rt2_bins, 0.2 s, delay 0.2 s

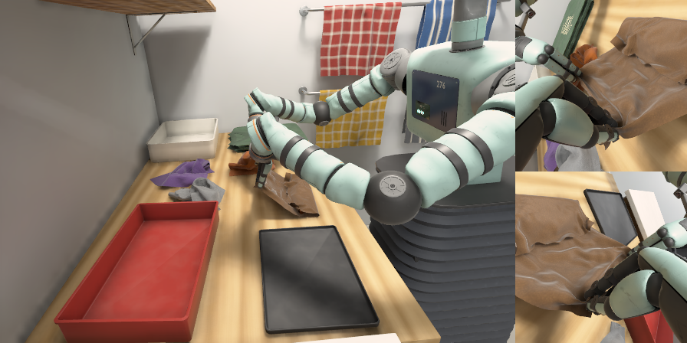R 541 -159 875, 22 6 -97, -20 98 2, 0, tips 11 36 104, 19 42 106, 3 36 104. L 549 -11 880, 22 -3 -97, 16 99 0, 0, tips 13 -33 105, 18 -42 105, 4 -40 106. Base. Camera 585 715 1258, -4 -90 -43, -100 6 -5

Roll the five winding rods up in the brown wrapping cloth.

0 128 128 128 128 128 128 255 128 128 128 128 128 128 128 128 128 128 128 128 128 128 128 255 128 128 128 128 128 128 128 128 128 128 128 128
